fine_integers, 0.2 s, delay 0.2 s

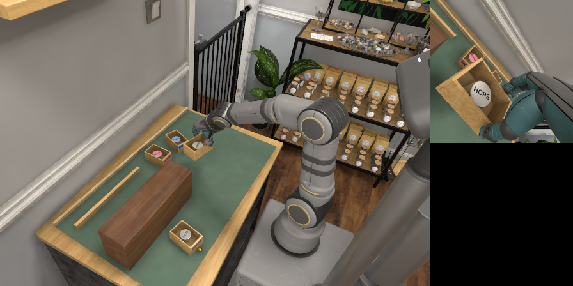R 460 -154 190, -7 -21 -98, 96 -29 0, 52, tips 13 7 105, 18 72 105, 4 72 105. Base. Camera 98 594 939, 29 -68 -68, -89 -45 7
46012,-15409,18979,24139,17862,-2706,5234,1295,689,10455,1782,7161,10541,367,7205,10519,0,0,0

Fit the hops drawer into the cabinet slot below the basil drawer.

49934,-11264,21398,20341,21736,-2193,3790,1462,3186,10049,1676,5503,10329,375,6268,10406,-1,7,0
